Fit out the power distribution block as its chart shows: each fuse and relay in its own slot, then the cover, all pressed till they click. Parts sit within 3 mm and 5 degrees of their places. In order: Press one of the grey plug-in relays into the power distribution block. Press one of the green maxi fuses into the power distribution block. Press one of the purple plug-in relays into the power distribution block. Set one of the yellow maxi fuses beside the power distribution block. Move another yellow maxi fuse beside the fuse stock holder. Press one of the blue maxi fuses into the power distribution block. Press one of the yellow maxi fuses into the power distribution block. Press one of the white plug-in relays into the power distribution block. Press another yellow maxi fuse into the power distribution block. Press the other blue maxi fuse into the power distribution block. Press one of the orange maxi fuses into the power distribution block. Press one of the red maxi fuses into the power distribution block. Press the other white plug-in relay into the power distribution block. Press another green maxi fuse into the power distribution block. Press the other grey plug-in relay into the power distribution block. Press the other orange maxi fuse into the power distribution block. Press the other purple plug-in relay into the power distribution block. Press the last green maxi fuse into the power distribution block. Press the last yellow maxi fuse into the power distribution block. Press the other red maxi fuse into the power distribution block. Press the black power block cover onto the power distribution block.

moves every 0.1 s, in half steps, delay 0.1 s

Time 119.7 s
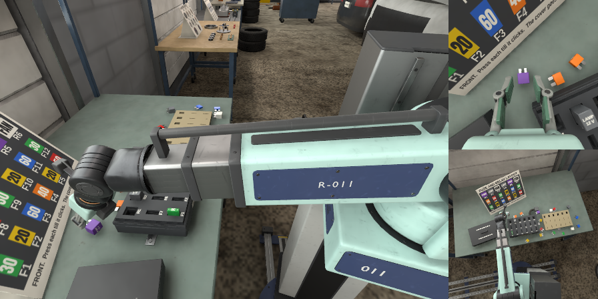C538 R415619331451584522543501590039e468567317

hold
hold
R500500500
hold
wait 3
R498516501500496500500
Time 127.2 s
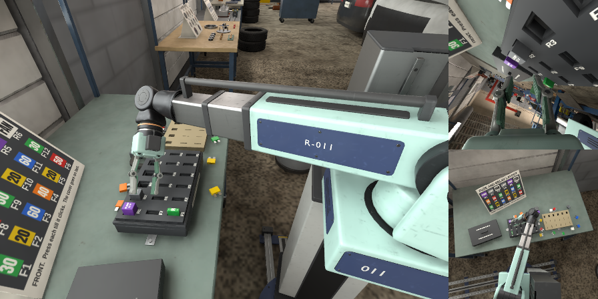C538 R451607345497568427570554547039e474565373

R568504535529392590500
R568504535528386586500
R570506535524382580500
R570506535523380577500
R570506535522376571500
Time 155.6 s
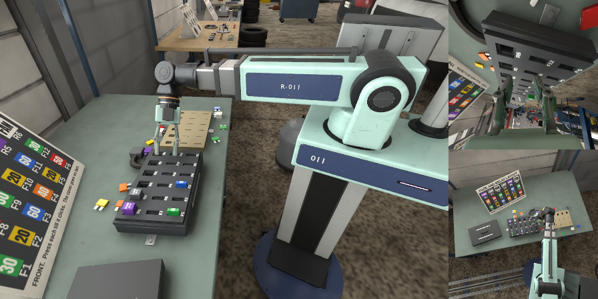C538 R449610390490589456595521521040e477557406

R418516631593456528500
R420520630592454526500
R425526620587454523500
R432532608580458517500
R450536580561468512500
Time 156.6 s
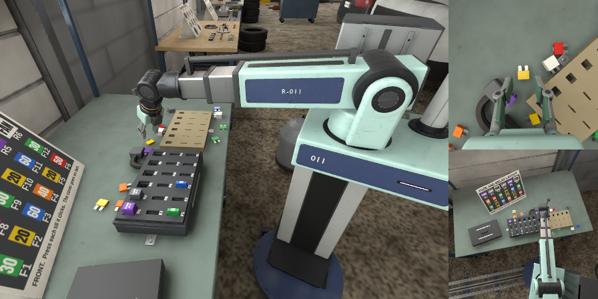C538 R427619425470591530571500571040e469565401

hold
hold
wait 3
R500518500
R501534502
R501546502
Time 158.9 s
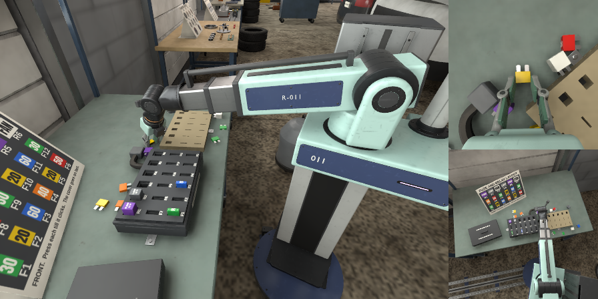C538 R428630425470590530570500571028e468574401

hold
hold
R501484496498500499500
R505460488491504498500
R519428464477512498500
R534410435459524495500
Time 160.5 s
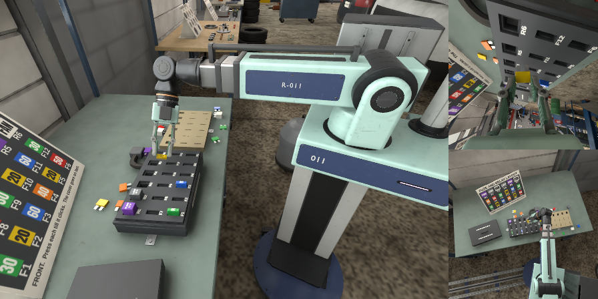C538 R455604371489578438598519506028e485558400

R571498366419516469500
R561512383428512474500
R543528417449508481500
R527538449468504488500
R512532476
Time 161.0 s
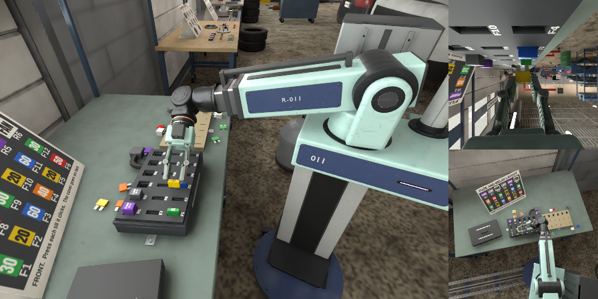C538 R466606350493545411600501493028e494575394

hold
R501508498
hold
hold
hold
hold
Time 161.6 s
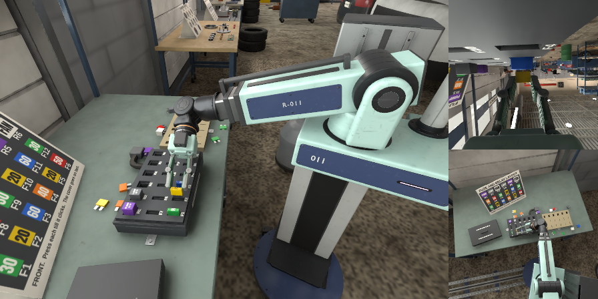C538 R467609349493542410600500493028e494578394

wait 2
R500506500500500500490
R500512500
R501518502
R501522502
R500526500
R500528500
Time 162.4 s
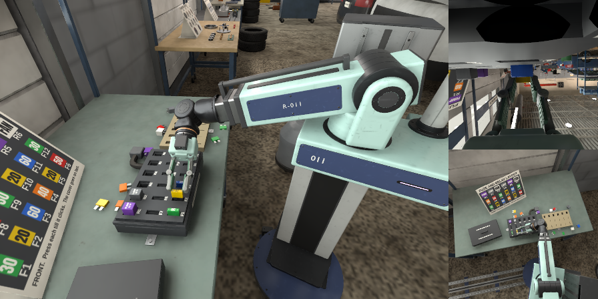C538 R467612349493542410600500493028e494581394

R499530498502500499500
R499532498506500500500
R498530499
R499530498
hold
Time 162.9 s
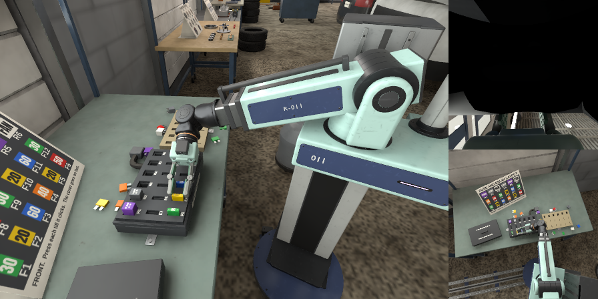C538 R467615349493541409600501492028e494583394

R499522498
hold
hold
R499510498506498498500
R500500500504498499512
R500498500
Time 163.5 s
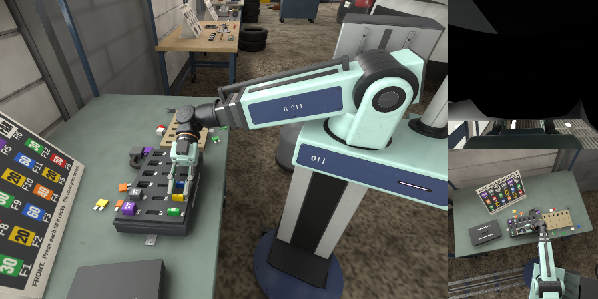C538 R467616349493542409600501493028e494584394

R500498500502500499500
hold
R500494500
R499478504501500502500
R496458514504500507500
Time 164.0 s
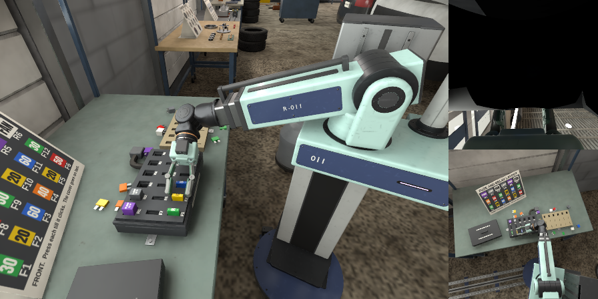C538 R467615349493542410600501493040e494582394

R488444545511500524500
R479442581521498544500
R473454620532496562500
R472470645541494572500
R478486662549492573500
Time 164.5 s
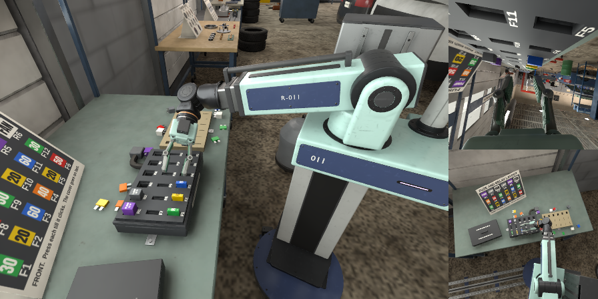C538 R463604366480552417595531497040e497570404

R484496668553490572500
R494504672559486569500
R503508674561484564500
R513510673566482558500
R523512672568480552500
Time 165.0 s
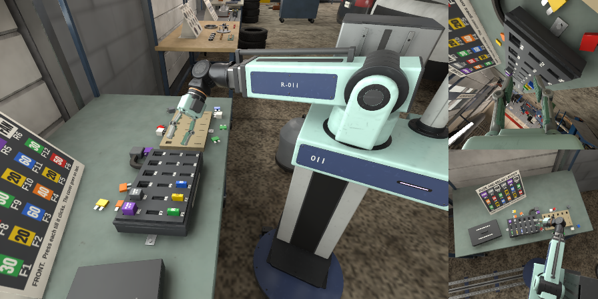C538 R462605400459566437570567525040e506564422

R533512671571478545500
R539514670571476540500
R549518669574474534500
R556520665575472529500
R566520662575472523500
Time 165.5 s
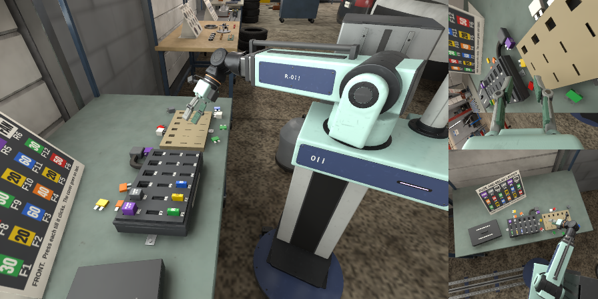C538 R470607434446576464542561567040e518561437

R573522658573470517500
R583526656574470511500
R587532650572470507500
R588538637569470502500
R585542620562474497500
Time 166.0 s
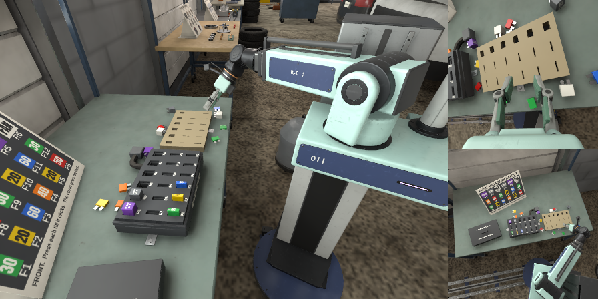C538 R486612465443582492520523595040e531562449

R569544591548480495500
R548540561534486495500
R528530532
hold
R504506505
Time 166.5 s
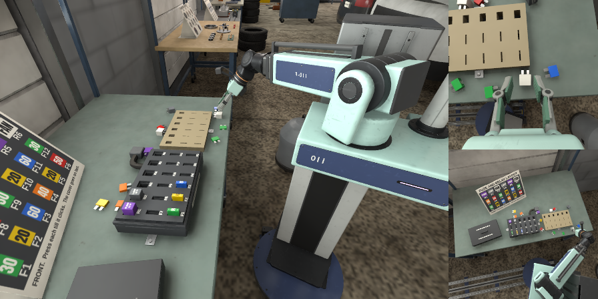C538 R495619477445584505511501599040e538567453

hold
hold
R500500500
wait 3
R500516500500506500500
R502532499500512500500
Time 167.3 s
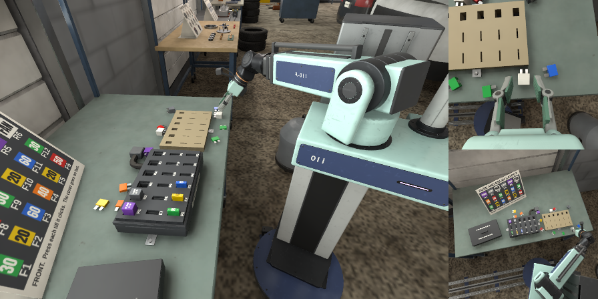C538 R495620478446584506511500599040e538568453

R502544499
R502546499
R500540500
R500532500
R500522500
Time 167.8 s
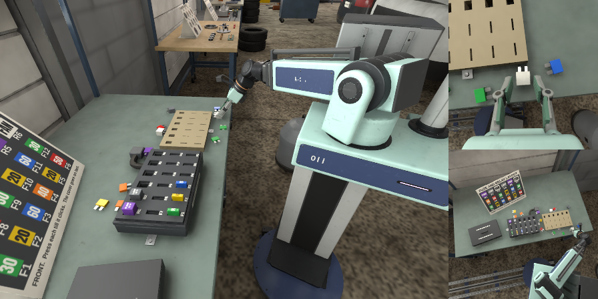C538 R495628478446584509516500599040e538574452

R500514500
R500508500
hold
hold
R500500500500500500479
hold
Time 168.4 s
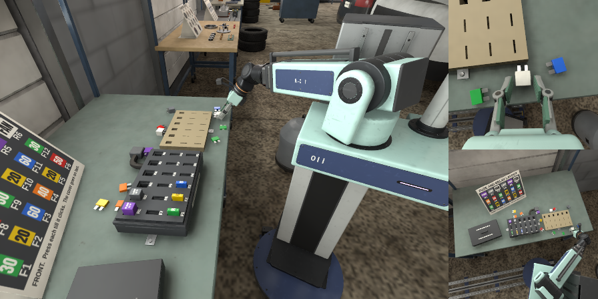C538 R495630478446584509516500599040e538576452

hold
hold
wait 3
R500500500500500500490
hold
hold
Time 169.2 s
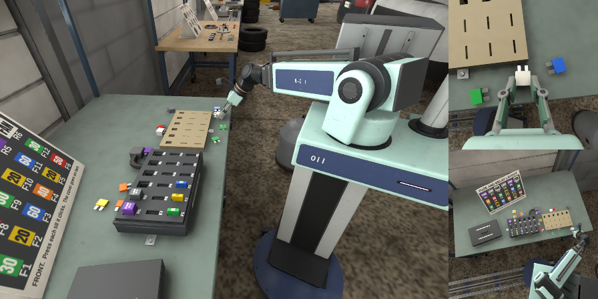C538 R495630478446584509516500599027e538576452

hold
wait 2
R500480500
R497458497500502500500
R487430489494504500500
R470416475484508502500
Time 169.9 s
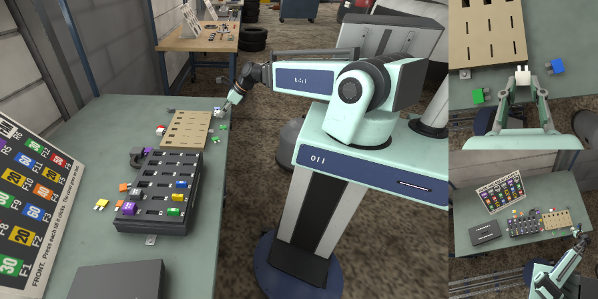C538 R495626477446584509516500599027e537571451

R440422450468516505500
R413436425452524505500
R394456401439530504500
R388468388434532500500
R389478377431534496500
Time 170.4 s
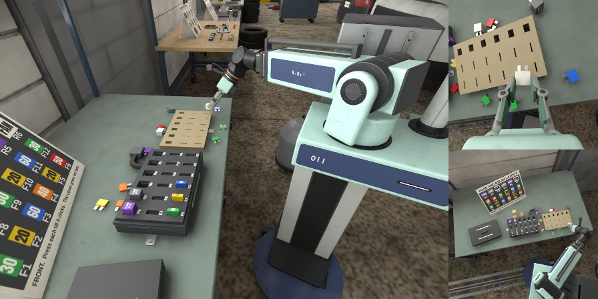C538 R481613465445583494530527592027e525562447

R394482372429532491500
R400486366427532485500
R405488360428530479500
R412490356430528474500
R420490352431526469500
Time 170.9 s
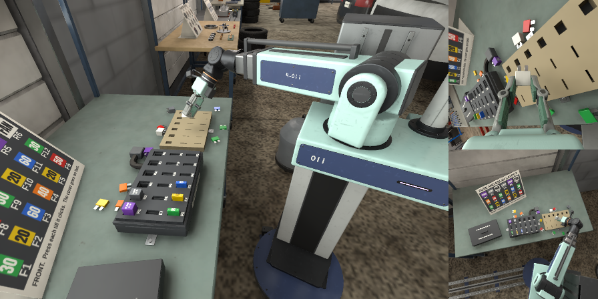C538 R460609438448579467552560560027e506562439

R429490348434526462500
R434492346434524458500
R442492342439522451500
R449492340440520448500
R459492337444518441500
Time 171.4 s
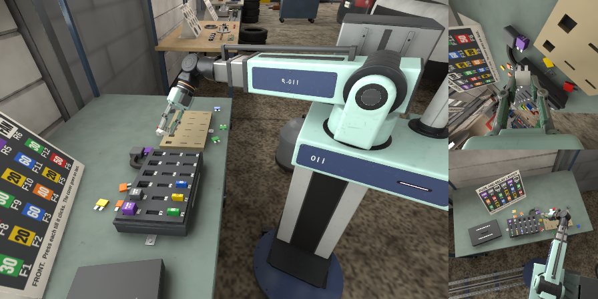C538 R446607408461571441577560521027e488564426

R467492335447518438500
R475492335452514432500
R482492339456512431500
R491494357465510435500
R496498381474506443500
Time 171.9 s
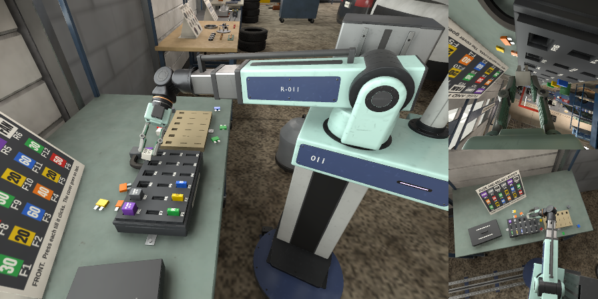C538 R440606375483560422597523496027e472568409

R500510419483504461500
R500524454490502478500
R501524481
R500516494497500497500
hold
